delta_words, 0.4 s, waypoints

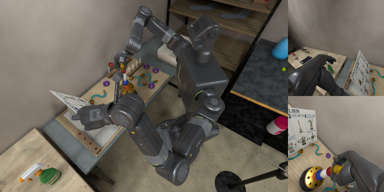R -171 693 746, 2 100 3, -88 0 47, 20, tips 16 28 125, 24 63 125, 6 64 125, -10 43 56, -22 42 51. L -201 491 285, -22 88 42, 97 16 17, 96, tips 15 12 123, 23 -106 124, 6 -106 125, -10 -40 66, -22 -39 60. Base. Camera 1876, -4 80 59, 100 4 0

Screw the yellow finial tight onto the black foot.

R right 1 up 1 away 1 tipaway 1 cw 48 tipleft 2 close 15t500509498i499496499m500491496r500500500l500500500 L right 1 up 1 near 1 tipaway 0t500500500i500500500r500500500l500500500 B500500500
